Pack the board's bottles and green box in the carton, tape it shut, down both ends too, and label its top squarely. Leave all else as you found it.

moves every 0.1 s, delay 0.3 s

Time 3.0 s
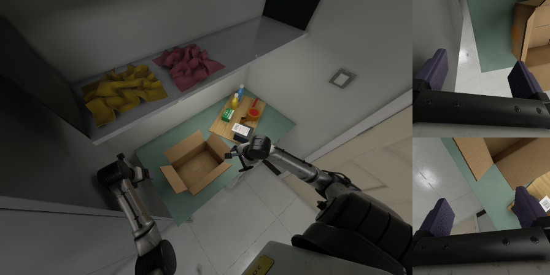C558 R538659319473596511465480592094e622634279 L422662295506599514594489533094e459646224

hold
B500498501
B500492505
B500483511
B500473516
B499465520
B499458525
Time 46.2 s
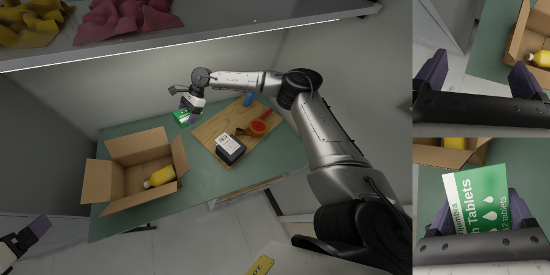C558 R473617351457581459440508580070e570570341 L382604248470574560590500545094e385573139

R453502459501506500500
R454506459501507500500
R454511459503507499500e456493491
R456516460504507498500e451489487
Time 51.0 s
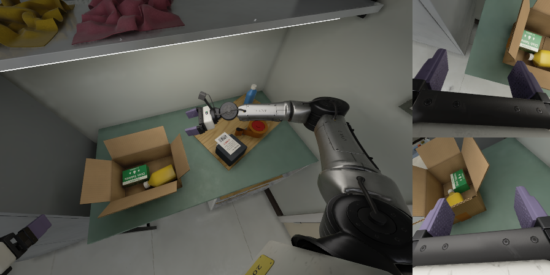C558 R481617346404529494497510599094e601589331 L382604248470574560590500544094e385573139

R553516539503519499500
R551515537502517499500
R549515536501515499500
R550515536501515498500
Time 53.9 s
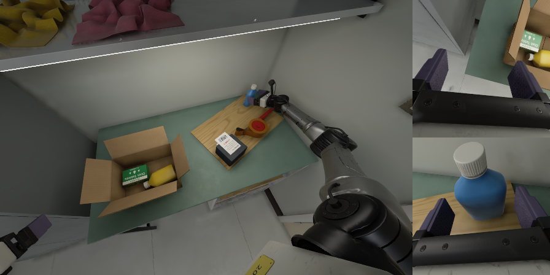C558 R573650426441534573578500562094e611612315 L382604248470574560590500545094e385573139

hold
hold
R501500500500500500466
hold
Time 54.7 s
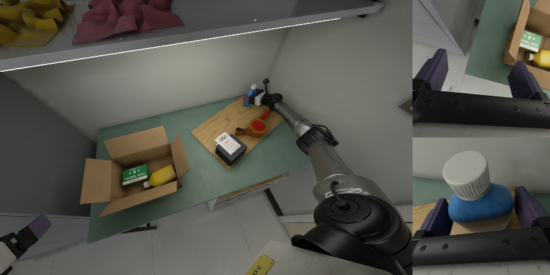C558 R569652430441534573578500562086e605613318 L382604248470574560590500545094e385573139

hold
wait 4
R500494499
R501486498
R503473498
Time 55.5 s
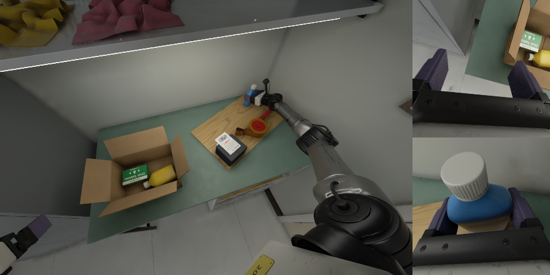C558 R569652430441534574578500562075e605613318 L382604248470574560590500545094e385573139

R504465498
R504468498
R502477497
R500487498
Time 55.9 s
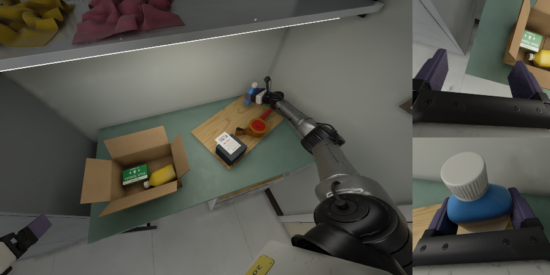C558 R569647430442534574578500562075e610610318 L382604248470574560590500545094e385573139

hold
hold
hold
R491497495500498499500
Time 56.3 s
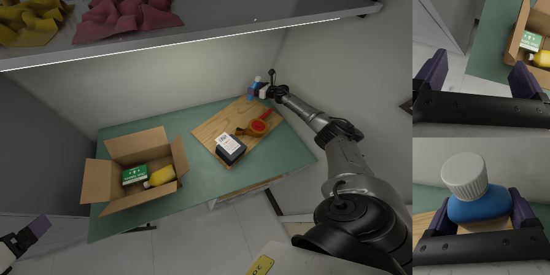C558 R570637428442534573578500562075e616602317 L382604248470574560590500545094e385573139

R479494489499496497500
R463491481499493495500
R451489475499490494500
R445488470498489494500
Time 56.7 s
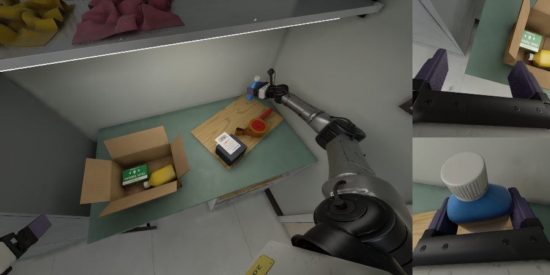C558 R568636427440535572577499564075e617602317 L382604248470574560590500545094e385573139

R444487469497488493500
R445487468497488493500
R444487467497487492500
R445487465496487492500
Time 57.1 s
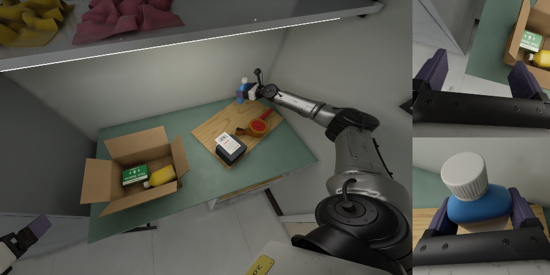C558 R547632416435542563567494574075e619592319 L382604248470574560590500545094e385573139

R445486464496487492500
R447485463495486491500
R448485461495486490500
R450484460494486490500
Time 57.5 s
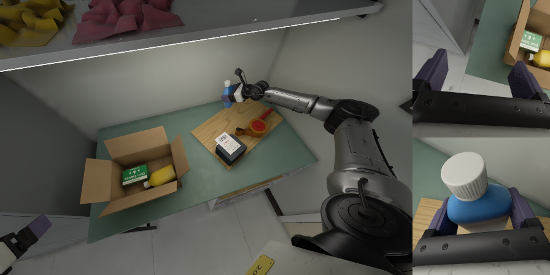C558 R524626402430553548552492585075e615585324 L382604248470574560590500545094e385573139

R451484458493485489500
R454483456492485488500
R456483454492485487500e461494517
R459483452491486485500
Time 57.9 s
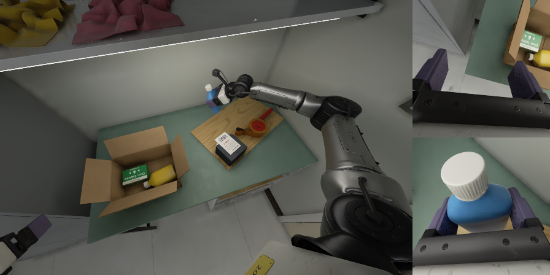C558 R500620383432569526529493595075e603586331 L382604248470574560590500545094e385573139

R461483451492486484500
R462484450492487483500
R463486448493488482500
R464488448495489481500
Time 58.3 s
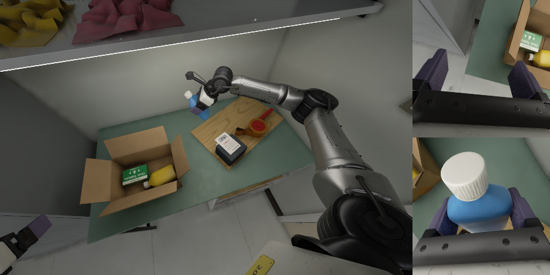C558 R484614365443582506511500599075e590585336 L382604248470574560590500545094e385573139

R464492448496490480500
R463497449498491480500
R462502450500491481500e431486493
R463510452503491481500
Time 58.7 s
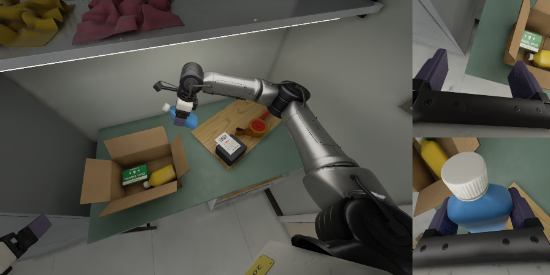C558 R469608343467594491495508600075e568581341 L382604248470574560590500545094e385573139

R464516454505491481500
R466525456507492481500
R469532459508492482500
R474540463509491483500e442500467
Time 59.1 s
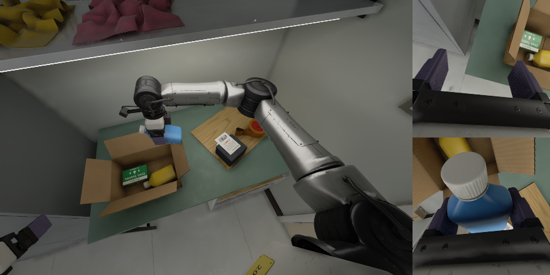C558 R453611322497599490484509598075e539576338 L382604248470574560590500545094e385573139

R479545468509491484500e449503465
R486546478508493488500e464513470
R492545486505496493500e476521477
R498542494502498497500
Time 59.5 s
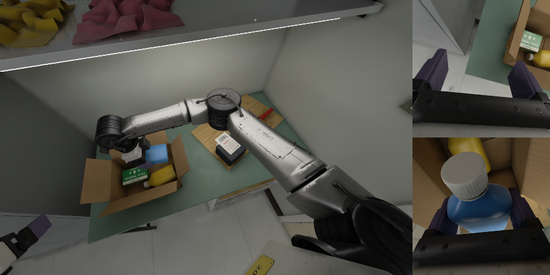C558 R441626306524597503473503596075e512576326 L382604248470574560590500545094e385573139

R500538499
R500532501
R499525500
R500520500
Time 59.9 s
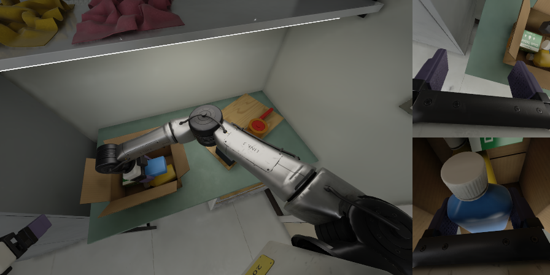C558 R438645300533594511468500595075e500583315 L382604248470574560590500545094e385573139

R500518500500500500511
R500511500
R500503500
hold
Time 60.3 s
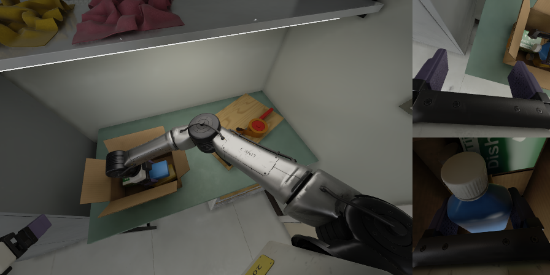C558 R438656300532594510468500595075e500590313 L382604248470574560590500545094e385573139

hold
hold
R500500500
hold
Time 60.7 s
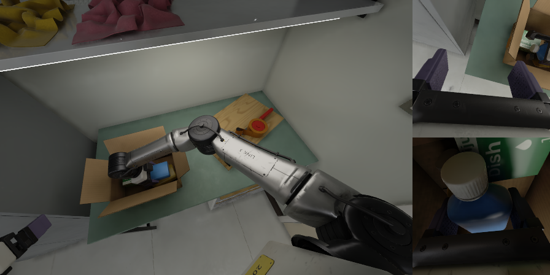C558 R438658300532594511468500595075e500591312 L382604248470574560590500545094e385573139

hold
hold
R500489500
R500477500
R500464501
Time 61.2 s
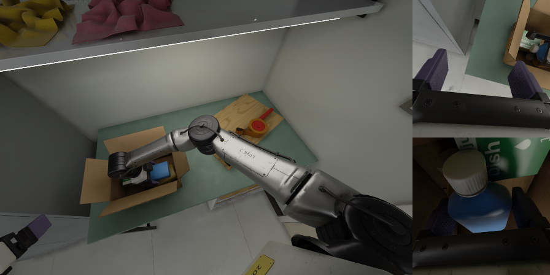C558 R438658300533594511468500595086e500591312 L382604248470574560590500545094e385573139

R500456501500500501460
R502451502499501504460
R506451504498502509460
R512456509497503515500
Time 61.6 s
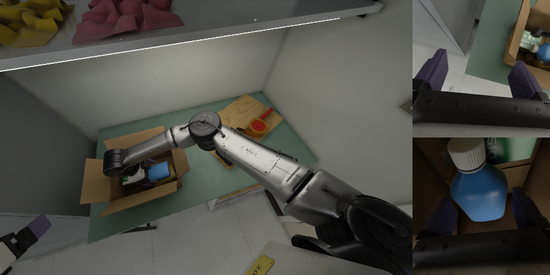C558 R438649300532594511468500595086e500587314 L382604248470574560590500545094e385573139

R518461513496504520460 L501500502
R524466517495504523460 L505501509499501499500
R529469520495504524461 L509502519497502499500
R534473524495504524500 L514503534495504498500
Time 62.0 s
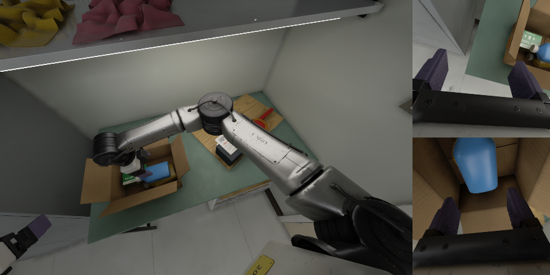C558 R441627303516598507471498596064e514575327 L382604248470574560590500544094e385573139

R539478527495505524500 L518505545494505496500
R542486528495505523500 L521508552493506496500e488509564
R542495527495505523500 L520513552492506497500
R537504526495505523500 L517521546492505497500
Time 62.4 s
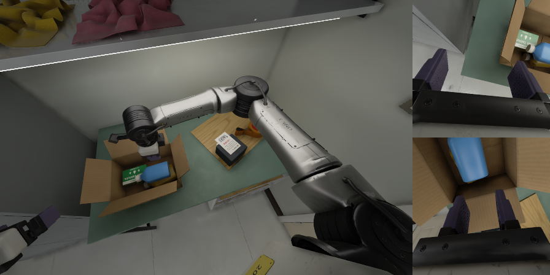C558 R454614312481598501478495598033e545574340 L386605258474578557591500541094e380577156

R533512524495505523500 L513528536493504498500
R528521520494505523500 L508532521495503499500
R524527516495505522500 L503532508
R516531510497503516500 L500529500
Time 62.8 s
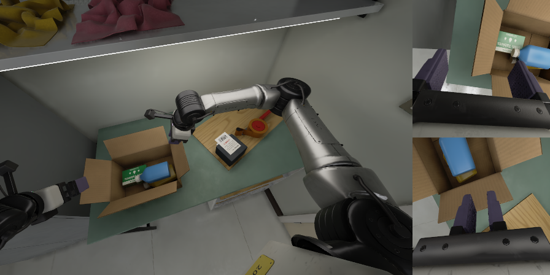C558 R469612322452588497487496599021e571579340 L393610277482584551594499534094e378580175

R508532505498502509500 L499523499
R502529503499501504500 L499512500
R501524501e501508497
R500514500e499501500 L500500500
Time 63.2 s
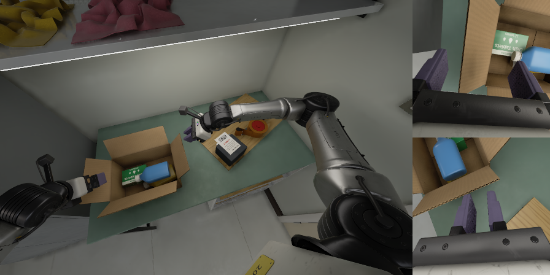C558 R479622329429570496494499600021e594588334 L395623282484587547595500532094e380586182

R500505500e499500500
hold
L500500500
R498499499
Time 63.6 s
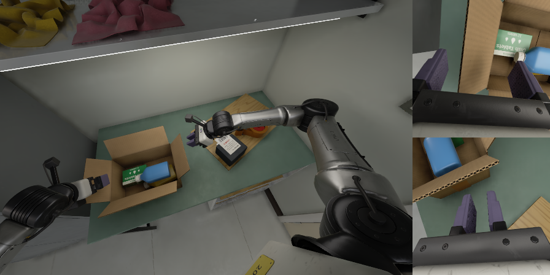C558 R480632329426567496494500600021e596591333 L395626282484587547595500532094e380587182

R490497497
R480494494 L502499501
R471490491 L509498503
R466488489 L519496506
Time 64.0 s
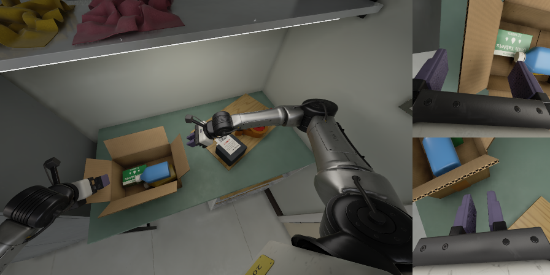C558 R480633329426567496494500600021e594592333 L395627282484587547595500532094e380587182

R464491488 L527491509
R462497487e461508505 L531487511
R462505487e461509503 L535491512e503498525
R464511488e463512500 L536496512
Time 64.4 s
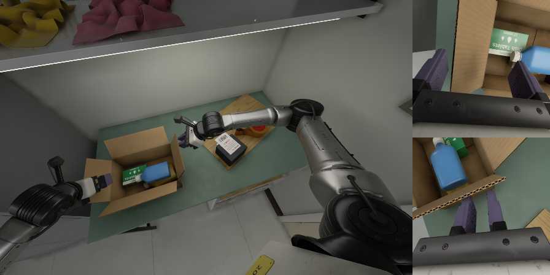C558 R469629326426567496494500600021e585594335 L399626284484587547595500532094e380588184

R467516489e466515496 L537503512
R469520489e469516494 L536508512
R474522490 L533515511
R480521492 L530521509
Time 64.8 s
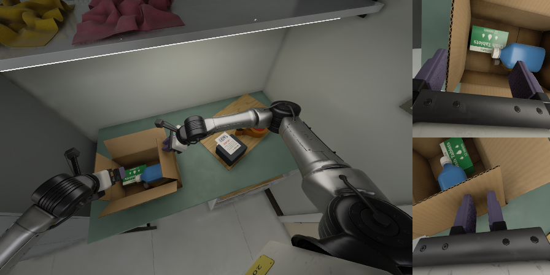C558 R452631321426568496494500600021e565600336 L415622289484587547595501532094e383588198

R490513495 L525527508
R498504498 L521531506
R505493502 L515530504
R509481504 L509524502
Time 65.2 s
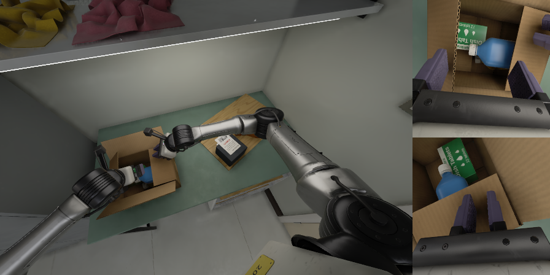C558 R443638318426568496494500600021e558604334 L427627293484587547595501532094e386592205

R511466507 L504515501
R511457512500499499500
R505459525500498497500
R496468537501497495500e492469509
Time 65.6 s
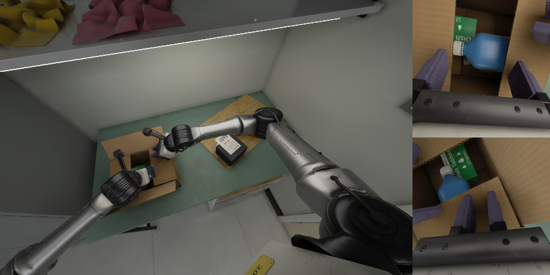C558 R444634318426567496494500600021e559601335 L433639295484587547595501532094e390600209

R489477545501496494500e484471507
R486484547501495493500e478480503
R486495545500496494500e476490500
R488506539500497495500
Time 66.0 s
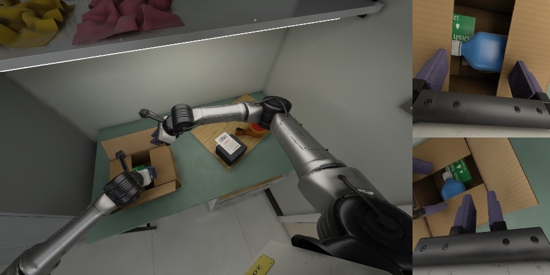C558 R444618330430571494491500600021e557589339 L433640295484587547595500532094e390600209

R491521530 L500501500
R494528519
R502521498
R508504479
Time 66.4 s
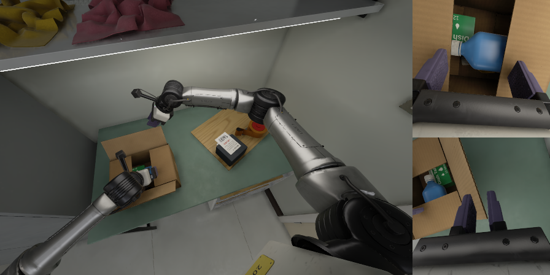C558 R439617348436576490485501599021e548587338 L433640295484587547595500532094e390600209

R512493469
R513495463
R514502459
R514507459
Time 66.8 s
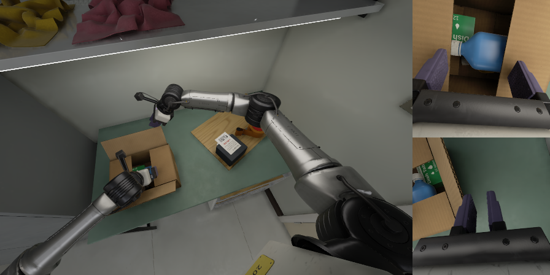C558 R439622347436576491486500599020e549589338 L433640295484587547595500532094e391600209

R512516463
R511525467
R509534472
R507537477
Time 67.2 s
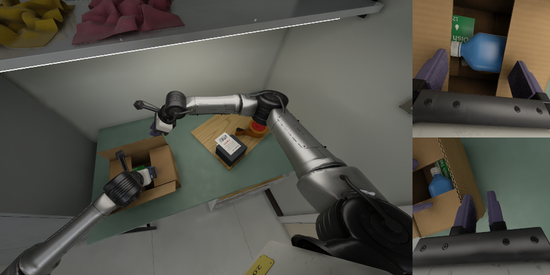C558 R444620333436576491486500599020e555588339 L433640295484587548595500532094e390600209

R504535486
R502530493
R501518498e500505498
hold
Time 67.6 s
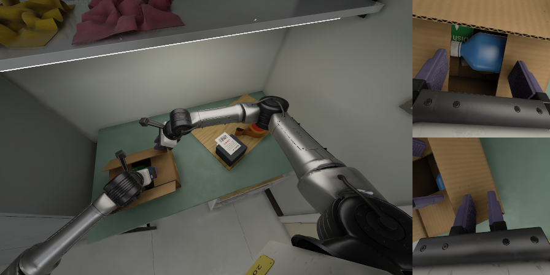C558 R447630322436576491486500599021e558594337 L433640295484586548595500532094e390600209

hold
hold
R500504500 L499491499
R500505500 L499479499500501500500
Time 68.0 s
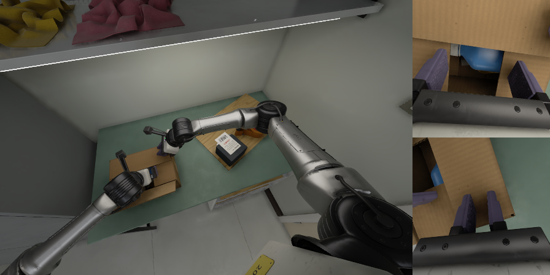C558 R448638320436576490485501599021e558597336 L433640295484587548595500532094e390600209

R500505500 L499470500502501500500e494483501
L500468499504502500500
L501472499508505501500
L503479498511507501500
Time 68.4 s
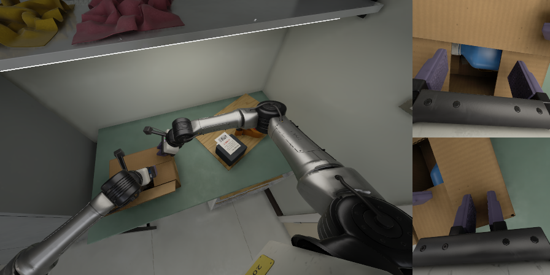C558 R448638320436576490485500599021e558598336 L433634295485586548595500531094e389597209

L504484497515509501500
L505485496519511501500
L506485495521514501500
L507486494521515501500
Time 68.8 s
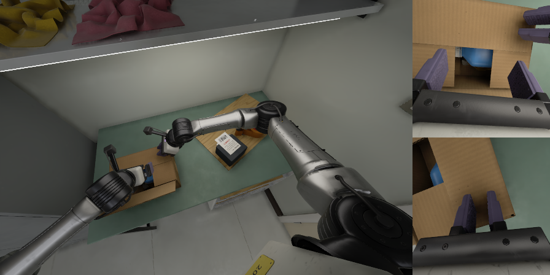C558 R448638320436576490486500599021e558598336 L434624294487581558597498525094e387594206

L507487494519516500500e494503468
L508488493518518499500e495499469
L508488491516519499500
L510490488513521499500
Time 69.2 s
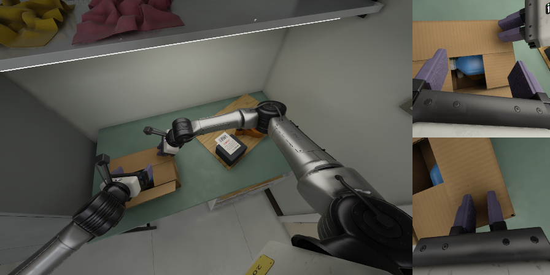C558 R448638320436576490486500599021e558598336 L437617292502558582600495502094e384597190

L512493485509523499500
L513494483505523501500
L514498480498522504500
L514502478493521508500
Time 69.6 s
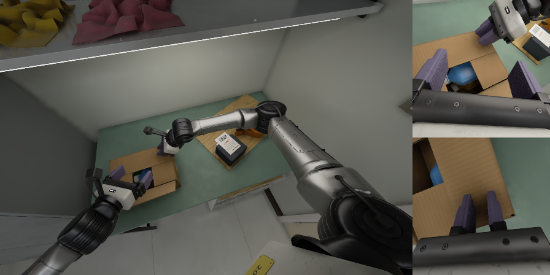C558 R448638320436576490486500599021e558598336 L440613289524541588597496476094e382595181

L511507479488516512500e495448512
L510512481485511516500e499460518
L509517484483507518500
L506519487484504519500
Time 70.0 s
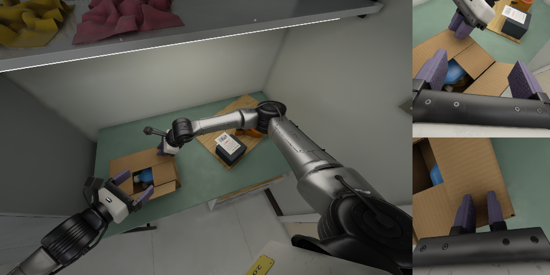C558 R448638320436576490485500599021e558598336 L446612280548543576584500446094e378577179

L504521490486502517500
L502523495488501514500
L499525504492500508500e504502523
L496523513497500504500e504505520
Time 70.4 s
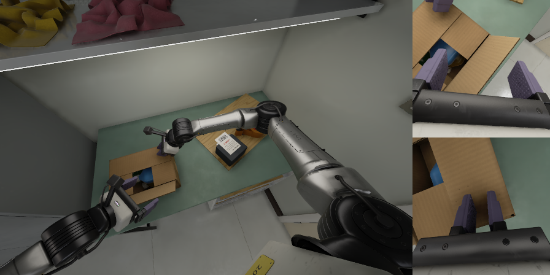C558 R448638320436576490486500599021e558598336 L449618274542569558577507436094e378565187

L492509522e504499517
L490493529e505489518
L488488534
L487491536
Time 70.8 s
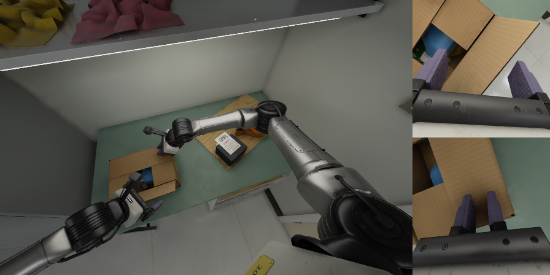C558 R448638320436576490486500599021e558598336 L449629276532581549575510434094e380565198

L487498537
L487503536
L490510532502498498500e507506519
L493514528504497495500e506513515
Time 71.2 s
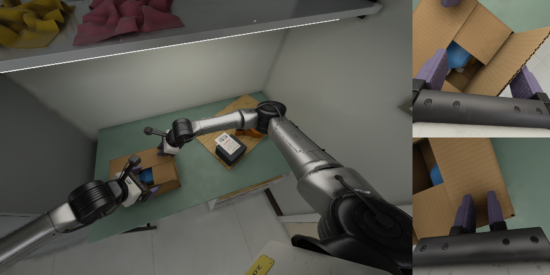C558 R448639320436576491486500599021e558598336 L445626288532581549574510434094e382562204

Re500503500 L497516521507496491500e502523504
L500516516510494488500
L501516510511493487500
L500517506511494488500
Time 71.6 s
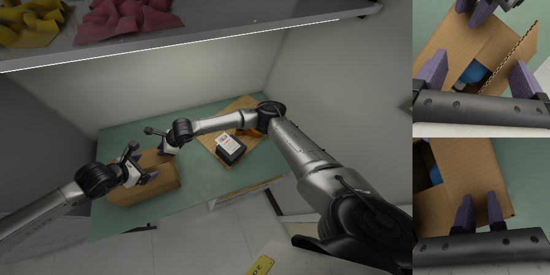C558 R448638320436576491486500599021e558598336 L441629301535579551575509435094e385564212

L498516502509495489500
L498515501508495491500
L498511500
R501504499 L499506498502499499500
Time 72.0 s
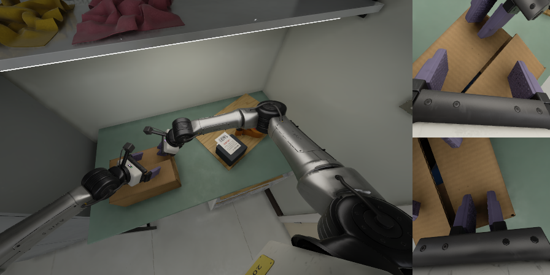C558 R448638320436577491486500599021e558597336 L440635306543564563581503442094e384576209

hold
hold
R505494500
R510483502500500499540
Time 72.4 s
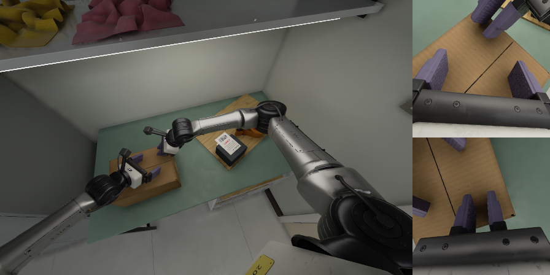C558 R448638320436576491486500599021e558598336 L439637306546555570584500445094e384582206

R516469505500499500500
R523463508500498500500
R536470513499495499500
R547482519498493498500
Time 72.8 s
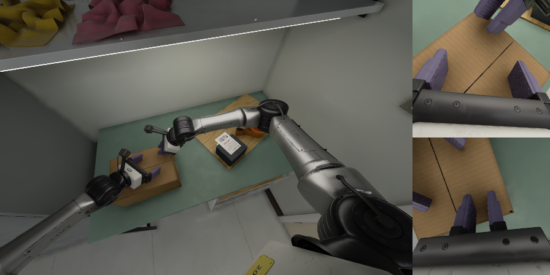C558 R450633321437577491485500599021e562594338 L439637306546555570584500446094e384582206

R555492523498492498500
R557498526499493498500
R557504527500494499500e551490489
R556506528500494499500e548490487
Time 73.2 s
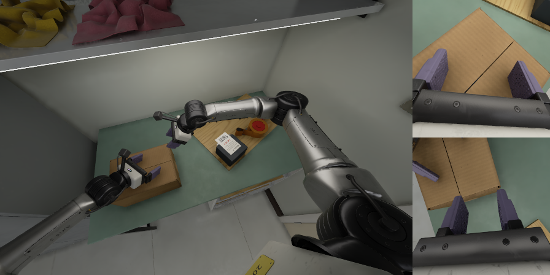C558 R464622326438577486480501598051e574588339 L439637306546555570584500446094e384582206

R556508530500494499500e542491486
R555510531500494499500e536492486
R554511531500494499500
R554512531500493498500
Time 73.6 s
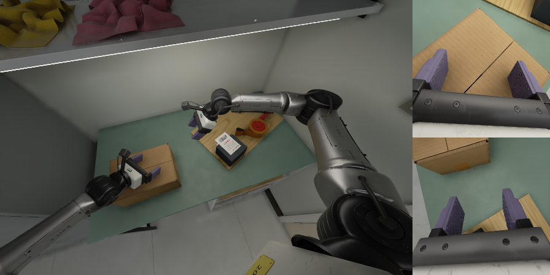C558 R490623340441578479469502595061e600583333 L439637306546555570584500446094e384582206

R553512531501493499500
R553513530501493499500
R554514530501493499500
R554515529501493499500
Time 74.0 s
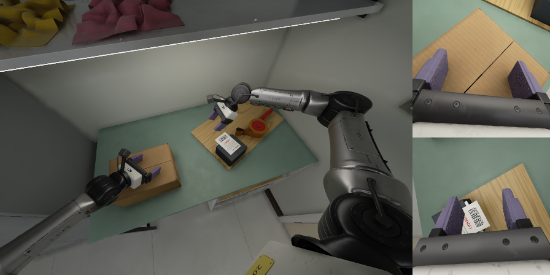C558 R513627353445579474460502592061e612580327 L439637306546555570584500446094e384582206

R554516529501493499500
R554515528501493499500
R555515527501493499500
R555515527501493499500
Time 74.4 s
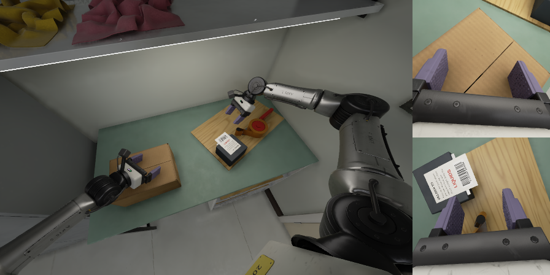C558 R533633365448580470452502588061e617580324 L439637306546555570584500446094e384582206

R555516526501493499500
R555516526501494499500e490505505
R554516525501494499500
R550514523501494499500
